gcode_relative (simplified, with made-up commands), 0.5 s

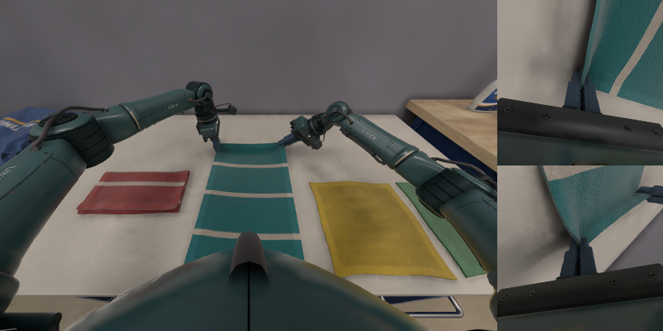R 611 -128 858, 22 68 -70, -15 73 66, 4. L 602 116 845, 0 -14 -99, -100 -6 1, 3. Base. Head 0 46. Camera 112 0 1253, 70 0 -72, 0 -100 0

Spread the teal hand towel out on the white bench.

T1 G91 G1 X0.0 Y0.0 Z0.0 A0.0 B0.0 C0.0 S6.1
T2 G91 G1 X0.0 Y0.0 Z0.0 A0.0 B0.0 C0.0 S0.0
M100 (base) -1.9 0.0 0.0
